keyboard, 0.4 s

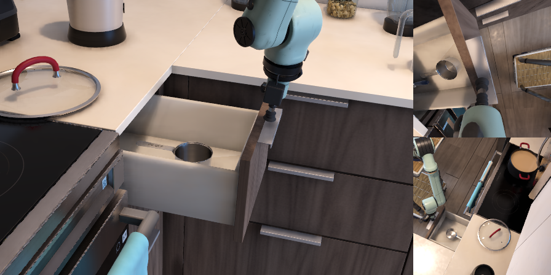R 141 474 904, -8 99 10, 95 11 -28, 40. Camera 1373, 2 50 87, 100 -4 0

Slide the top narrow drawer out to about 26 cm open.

> r69 i11 j7
